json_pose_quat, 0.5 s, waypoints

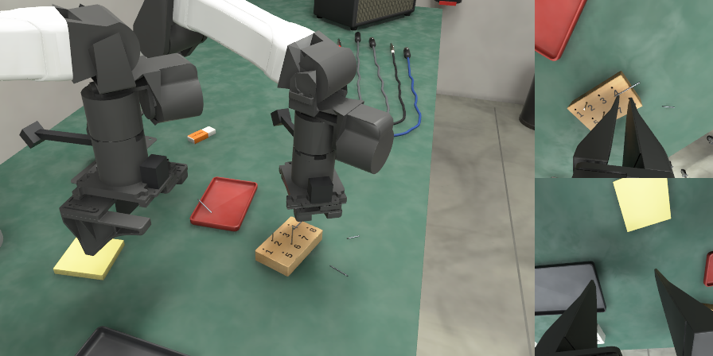R 270 13 114, 2 -3 -100, -10 99 -3, 75. L 467 219 54, -2 3 -100, 85 52 -1, 13. Camera 632 -357 523, -29 77 -57, 93 36 1
{"right": {"position": [0.270, 0.013, 0.114], "rotation": [0.010, -0.052, 0.998, -0.016], "gripper": 0.075}, "left": {"position": [0.467, 0.219, 0.054], "rotation": [0.016, -0.489, -0.872, -0.006], "gripper": 0.013}}

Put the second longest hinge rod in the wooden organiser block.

{"left": {"position": [0.471, 0.227, 0.057], "rotation": [0.026, -0.223, -0.974, -0.011]}}
